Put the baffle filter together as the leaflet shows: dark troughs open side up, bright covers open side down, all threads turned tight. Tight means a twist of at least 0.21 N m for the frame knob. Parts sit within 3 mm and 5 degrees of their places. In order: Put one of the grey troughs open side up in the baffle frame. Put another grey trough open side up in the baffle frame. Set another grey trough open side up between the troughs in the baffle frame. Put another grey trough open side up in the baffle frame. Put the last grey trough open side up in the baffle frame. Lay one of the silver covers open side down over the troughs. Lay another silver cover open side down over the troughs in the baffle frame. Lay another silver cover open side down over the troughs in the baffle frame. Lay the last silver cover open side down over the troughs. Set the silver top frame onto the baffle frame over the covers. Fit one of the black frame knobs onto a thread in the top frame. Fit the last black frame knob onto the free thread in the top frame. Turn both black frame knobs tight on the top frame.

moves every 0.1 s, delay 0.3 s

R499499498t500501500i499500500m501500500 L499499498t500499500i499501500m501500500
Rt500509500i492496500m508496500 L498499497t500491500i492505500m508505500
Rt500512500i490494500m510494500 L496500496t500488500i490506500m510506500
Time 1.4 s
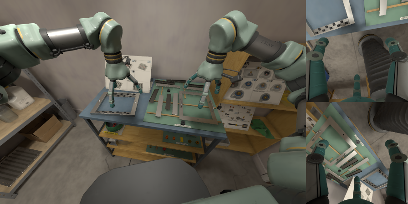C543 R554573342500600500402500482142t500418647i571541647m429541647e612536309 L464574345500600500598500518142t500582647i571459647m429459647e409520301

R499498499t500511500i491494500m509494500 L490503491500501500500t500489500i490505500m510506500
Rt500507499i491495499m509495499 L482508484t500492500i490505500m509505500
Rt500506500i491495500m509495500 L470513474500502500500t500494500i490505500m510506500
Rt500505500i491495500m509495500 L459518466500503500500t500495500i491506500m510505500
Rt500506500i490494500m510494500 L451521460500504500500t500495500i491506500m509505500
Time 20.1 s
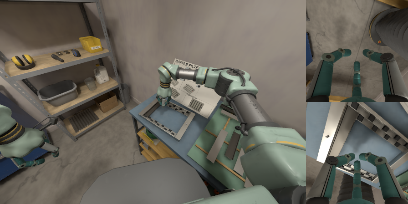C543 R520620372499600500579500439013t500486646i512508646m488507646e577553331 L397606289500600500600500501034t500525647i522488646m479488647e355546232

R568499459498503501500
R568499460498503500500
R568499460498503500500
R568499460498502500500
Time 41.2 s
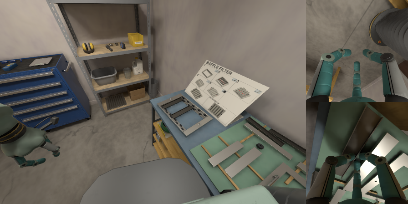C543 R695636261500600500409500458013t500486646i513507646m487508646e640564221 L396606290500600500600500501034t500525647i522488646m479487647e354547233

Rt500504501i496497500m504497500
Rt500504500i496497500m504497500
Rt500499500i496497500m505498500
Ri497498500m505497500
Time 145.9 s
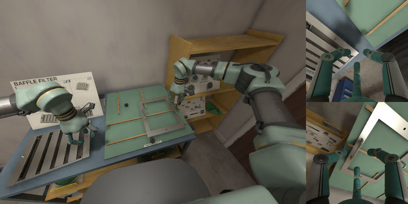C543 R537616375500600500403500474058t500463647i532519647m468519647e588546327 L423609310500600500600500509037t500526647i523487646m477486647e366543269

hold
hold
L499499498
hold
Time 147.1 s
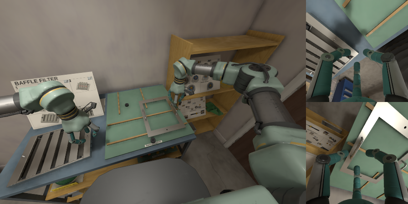C543 R537616376500600500403500474050t500468647i529516647m471516647e587546327 L424609311500600500600500509037t500526647i523487646m477486647e367543270

Rt500502500i499499500m502499500 L558504548500495500500
Rt500504499i496498499m504498499 L561505550500495500500
Rt500498501i502501501m498501501 L561505551501495500500
L561506550501494500500
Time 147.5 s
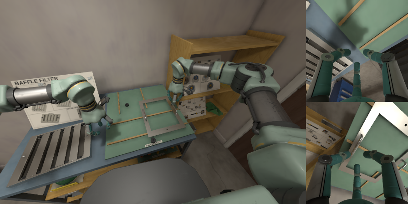C543 R535616377501600500404500473034t500475646i522512646m479513646e585546328 L438611324500600500599500514037t500526647i523487646m477486647e377543284

Ri502501501 L559505550501494500500
L556505548501494499500
L549504542501495499500
L542503536501496500500
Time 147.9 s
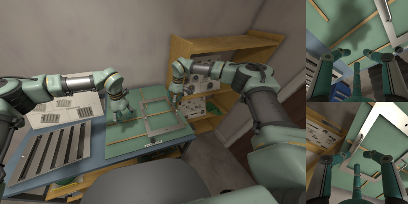C543 R535616377500600500404500473035t500474646i522513646m478513646e585546328 L457613340499600499598501520037t500526647i523487646m477486647e399545302

L531502527
L521501519501498500500
L511500510
L505499504
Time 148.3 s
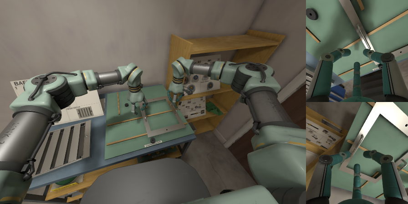C543 R535616377500600500404500473037t500473647i523513647m477513646e584546328 L478615358500600499596501526037t500526647i523487646m477486647e422547311

hold
L500499499
hold
hold
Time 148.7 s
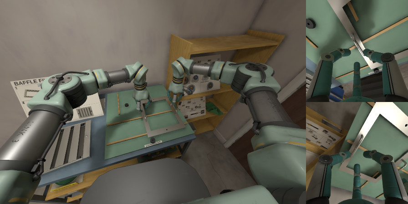C543 R535616377500600500404500473037t500473647i523513647m477513646e584546328 L482616362500600499596500528037t500526647i523487646m477486647e431548313

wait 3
R498498498 L498498498
hold
L498498498
hold
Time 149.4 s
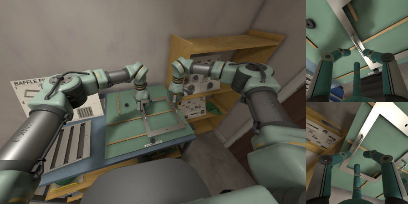C543 R535616377500600500404500473037t500473647i523513647m477513646e584546328 L483616362500600500596500528037t500526647i523487646m477486647e432548313

hold
L499499499
hold
R500503498 L499504498
R501512498500499501500 L500513498
R502522497 L501523498
R502527497 L502528498501500500500
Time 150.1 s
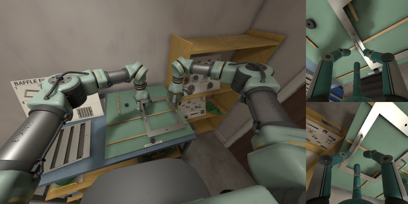C543 R535616377500600500404500473037t500473647i523513647m477513646e584546328 L482616362500600500596500528037t500526647i523487646m477486647e431548313

R502527497 L501527498
R501522498 L500523498
R500515498 L499516498
hold
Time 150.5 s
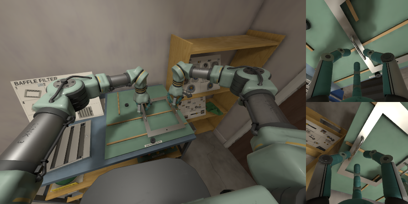C543 R535621377499600500404499472037t500473647i523513647m477513646e585550328 L483621362500600500596500528037t500526647i523487646m477486647e432553314

hold
hold
Rt500504500i496498500m503498500 Lt500495500i497502500m504502500
Rt500505500m504498500 Lt500494500i496503500m504503500
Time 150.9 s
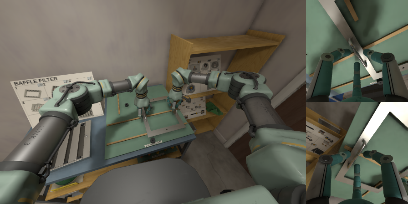C543 R536630376499600500404499472037t500473647i523513647m477513646e585554328 L483630362500600500596500528037t500526647i523487646m477486647e432557314

Rt500505500i496498500m504497500 Lt500494500m504503500
Rt500505500i496497500m504497500 Lt500494500i496502500m505503500
Rt500505500i496497500m504498500 Lt500494500i496502500m505503500
Rt500505500i495497500m504498500 Lt500494500i496502500m505503500
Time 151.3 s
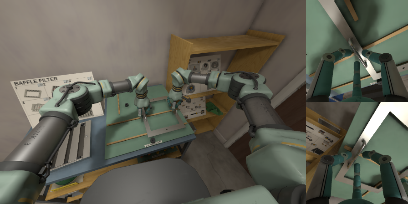C543 R536630376499600500404499472030t500477647i520512647m480512647e585554328 L483630362500600500596500528029t500521647i520489647m480488647e432557314

Rt500505500i495498500m504498500 Lt500494500i496503500m505503500
Rt500505500i495498500m504497500 Lt500500499i496503500m505503500
Rt500505500i495497500m504497500 Lt500501499i496502500m505503500
Rt500501500i495497500m505497500 Li495503500m506503499
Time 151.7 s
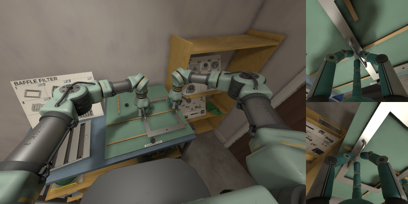C543 R536630376499600500404499472020t500483647i516509647m484509647e585554328 L483630362500600500596500528019t500516647i516491647m485491647e432557314

Rt500500499i495496499m500500499 Li495503500m506504499
Ri494496499 Li495503500m506504499
Ri494496499 Li494503499m505504499
Ri496497499 Li494504499
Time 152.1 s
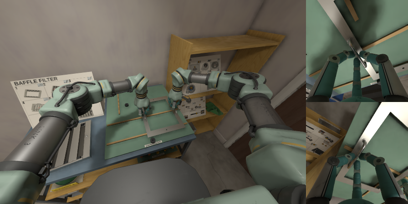C543 R536629376499600500404499472011t500485648i511507648m488507647e585554328 L483630362500600500596500528011t500516647i511493647m490494647e432557314

Rt500509496i490493493m510494495 Lt500494498i493504496m507505496
Rt500517491i481488485m519489488 Lt500486493i484509488m516510488
Rt500523487i476485479m524486483 Lt500479488i477514480m525515479
Lt500479487i476515479m526515478
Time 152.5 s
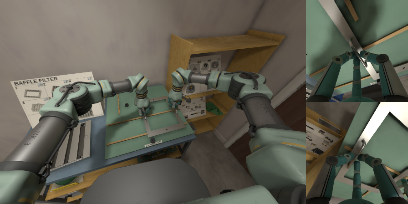C543 R536630376499600500404499472010t500484647i507505648m487507646e585554328 L483630362500600500596500528006t500516647i507495648m493496648e432557314

R499497498t500521488i478485481 L500497498t500479488
R499493498m519488486 L500493498
R499488498 L499488498
R497479496 L498480495
R494474492500499500500 L495475490500499499500
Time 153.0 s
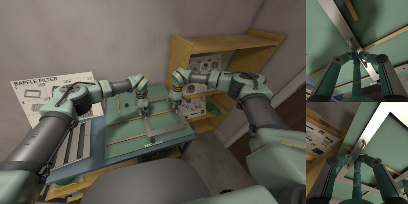C543 R536630376499600500404499472002t500486646i504504645m493504643e585554328 L483630362500600500596500528001t500514646i505497645m495497646e432557313

R488476486500496500500 L490476478500496499500
R481483479500492500500 L486483465500492499500e467494493
R472491475500484500500 L483491448500485500500e459503490
R465495475500478500500 L483496436500478500500e457507488
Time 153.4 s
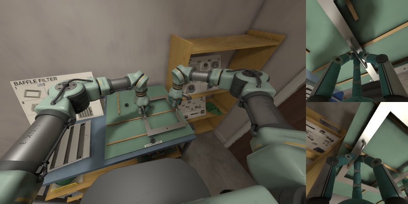C543 R535624375499600500404499471002t500486646i504504645m493504643e586551327 L482625360500600500596500528001t500513646i505496645m495497646e430554313

R461497479500472500500 L487498432500472500500
R460498484500469500500 L494498435500468500500
R463499493500467500500 L504499446499467500500
R467500502500467500500 L513500457499466500500
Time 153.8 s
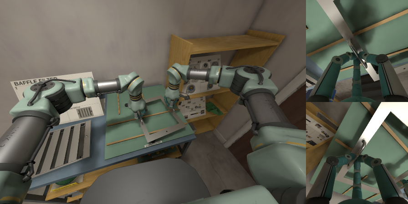C543 R528621369499600500409499459002t500486646i504504645m493504643e584548328 L478621348500600501592500540001t500513646i505496645m495497646e416553310

R471500509500467500500 L521500469499466500500
R473500511500467500500 L526500477500466500500
R473499511500467500500 L529500483500467500500
R473498509501468500500 L529499487500468500500
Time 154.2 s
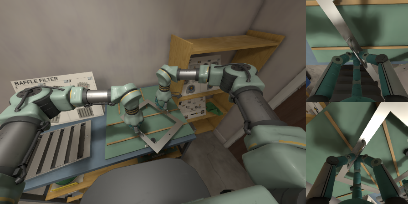C543 R514621366500600500435500424002t500486646i504504645m493504643e574547331 L477621325500600501566499575001t500513646i505496646m495496646e410557308

R476497505501472500500 L527498490500472500500
R480498503501477500500 L522498493500477500500
R487498501500485500500 L515499496500485500500
R492498500500492501500 L508499497500491499500
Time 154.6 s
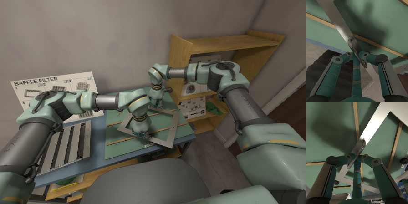C543 R504621370500600499470499404002t500486646i504504645m493504643e562547333 L487621318499600501530500595001t500513646i505496645m495497646e418562310

L503499498i477514481
hold
hold
hold
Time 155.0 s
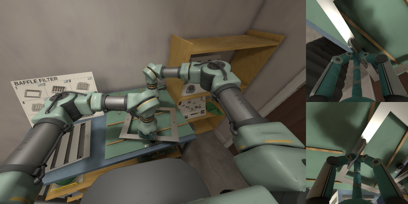C543 R498621371500600499492499400002t500486646i504504645m493504643e556547334 L493621317499600500508500600001t500513646i505496645m495497646e424564311

hold
R501498499
hold
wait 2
B500501501
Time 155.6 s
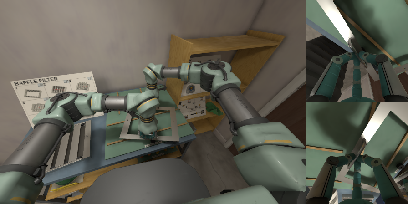C543 R498621371499600499493499400002t500487646i504505645m493505643e556547334 L494622316500600500507500600001t500513646i505497645m495497646e424565311

B500508508
B500522520
R496497498500499499500 B499538533
R491497497 B499549543
B498555548
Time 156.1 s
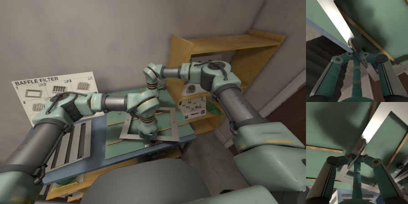C543 R497621371499600499493499400002t500487646i504505645m493505643e555547334 L493622316500600500507500600001t500513646i505497645m495497646e422565311

B498555548
L504497498 B498549543
B499538534
Lt500484491m524512481 B499523522
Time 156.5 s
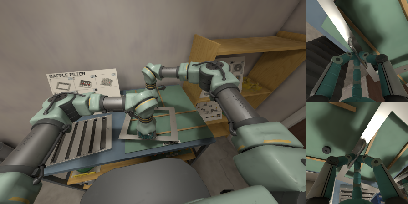C543 R497621371500600499494499400002t500487646i504505645m493505643e555547333 L492622316500600500507500600001t500513646i505497645m495497646e422565310

Lt500505503i501496502m499497502 B500510510
Lt500501501i497499499m504500499 B503511511
Lt500492496i487505492m514506491 B506523521
Lt500482489i477511482m524512481 B508538535
